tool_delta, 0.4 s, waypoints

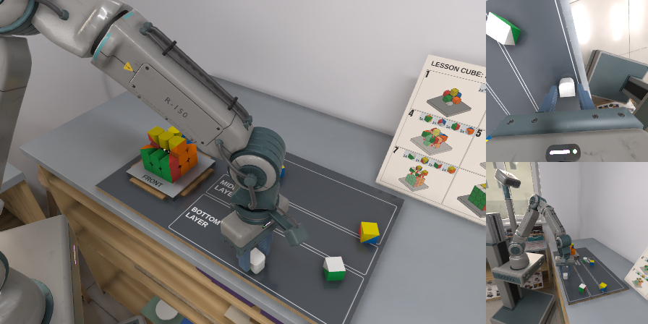R 23 528 361, 1 100 0, -72 0 -69, 39. Camera 1351, 0 65 76, 100 -1 0

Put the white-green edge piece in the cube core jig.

R500500510500500500500
